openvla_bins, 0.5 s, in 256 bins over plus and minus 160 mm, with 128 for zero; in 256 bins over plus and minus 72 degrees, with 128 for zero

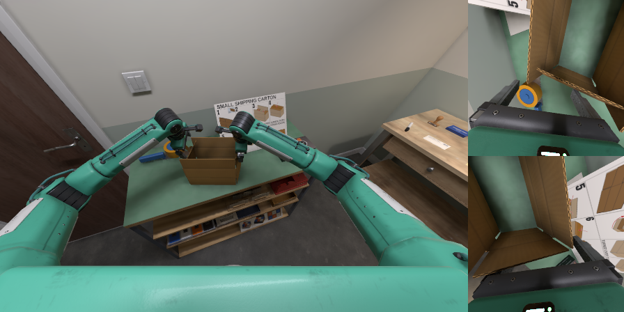R 34 -36 731, 3 34 94, 5 -94 34, 110. L -224 -49 737, 1 34 94, -4 94 -34, 109. Base. Head 0 48. Camera 690, 0 -67 -75

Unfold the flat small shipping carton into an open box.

109 121 122 128 128 128 255 128 129 129 128 128 128 255 128 128 128 128 128
